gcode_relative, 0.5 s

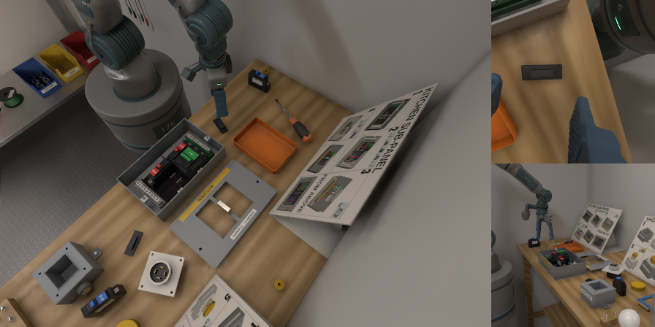R 360 89 119, -14 8 -99, -81 57 16, 67. Base. Camera 781 -261 713, -30 34 -89, 76 65 -1

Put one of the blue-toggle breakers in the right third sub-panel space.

G91 G1 X-16.6 Y130.2 Z-1.7 A0.2 B0.5 C28.5 S67.2
